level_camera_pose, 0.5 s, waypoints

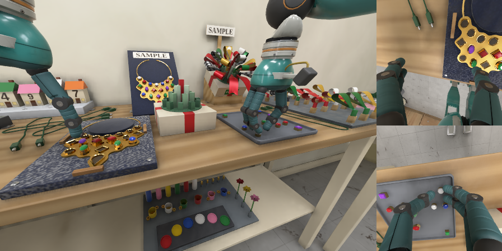R 181 126 306, 0 100 0, -97 0 -22, 15, tips 0 -17 146, 12 15 147, -12 15 147. L -263 77 190, -25 97 -7, 92 26 29, 126, tips 0 75 145, 12 -74 147, -12 -74 147. Base. Head -16 23. Camera 1010, 0 38 92, 100 0 0
R545532326500600500403500478015t500500500i500500500m500500500 L434519297475597493592526529126t500500500i500500500m500500500 B500500500 E500500

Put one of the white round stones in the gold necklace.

R546535326500600500403500478022t500497500i500504500m500504500 Lt500499501
